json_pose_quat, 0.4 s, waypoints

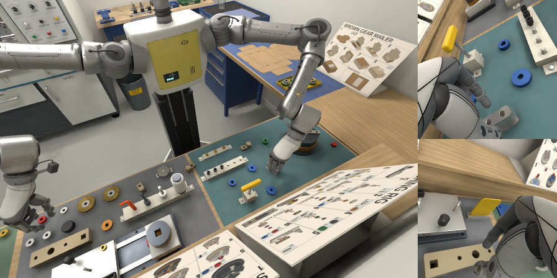R 474 -615 169, 0 1 -100, 71 -70 0, 10, tips 16 33 135, 17 71 136, 7 47 81, -11 43 71. L 618 178 47, 0 1 -100, -27 96 1, 18, tips 15 -27 134, 16 -74 135, 7 -47 80, -11 -43 71. Camera 897 -240 732, -60 27 -75, 47 88 -6
{"right": {"position": [0.474, -0.615, 0.169], "rotation": [0.003, -0.923, -0.384, -0.004], "gripper": 0.010, "thumb": [0.016, 0.033, 0.135], "index": [0.017, 0.071, 0.136], "middle": [0.007, 0.047, 0.081], "ring": [-0.011, 0.043, 0.071]}, "left": {"position": [0.618, 0.178, 0.047], "rotation": [0.000, -0.138, 0.990, 0.004], "gripper": 0.018, "thumb": [0.015, -0.027, 0.134], "index": [0.016, -0.074, 0.135], "middle": [0.007, -0.047, 0.080], "ring": [-0.011, -0.043, 0.071]}}

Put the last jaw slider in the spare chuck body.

{"right": {"position": [0.474, -0.614, 0.169], "gripper": 0.011, "index": [0.017, 0.072, 0.136]}, "left": {"position": [0.617, 0.179, 0.032], "rotation": [0.001, -0.139, 0.990, 0.003], "gripper": 0.017, "index": [0.016, -0.074, 0.136]}}
